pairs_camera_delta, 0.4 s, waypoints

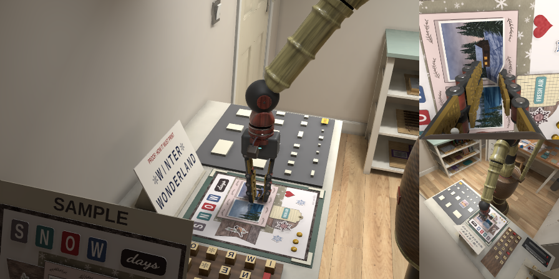R 132 144 1270, 2 90 44, 96 12 -27, 25. Base. Camera 729, 4 -89 -45

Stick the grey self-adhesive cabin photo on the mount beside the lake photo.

position x=+7 y=+3 z=+0 rotation rx=-0.3 ry=+0.2 rz=+0.0 grip=+9 | base forward=+0 left=-1 turn_left=+0.0
